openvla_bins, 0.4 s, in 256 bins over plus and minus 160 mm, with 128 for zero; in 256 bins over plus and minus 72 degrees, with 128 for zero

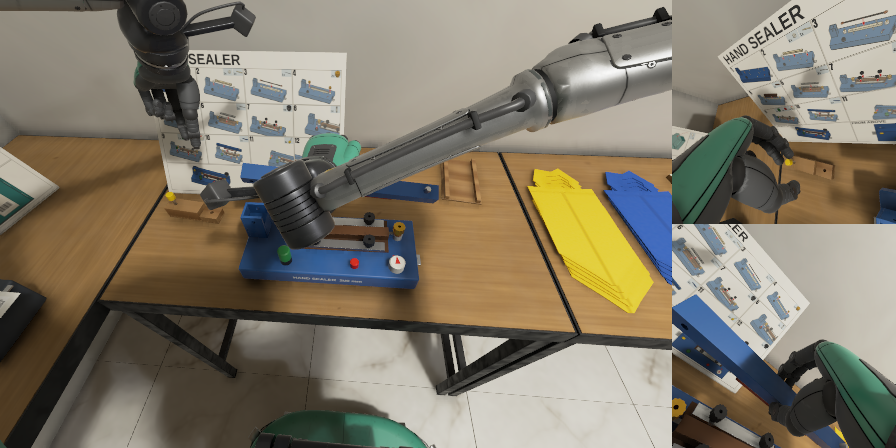R -8 -71 471, 18 25 95, 7 -97 24, 20, tips 15 29 124, 23 64 125, 7 64 125, -11 43 56, -22 41 50. L -245 -152 486, -5 77 63, 54 55 -64, 27, tips 15 -26 125, 24 -68 125, 6 -68 125, -10 -40 66, -21 -39 60. Base. Head 4 43. Camera 496, -1 -62 -79

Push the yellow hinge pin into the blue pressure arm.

124 140 129 99 127 129 15 128 128 128 128 128 128 128 128 128 128 128 128 128 128 128 68 150 160 135 112 121 71 128 128 128 128 128 128 128 128 128 128 128 128 128 128 128 128 128 128 128 128
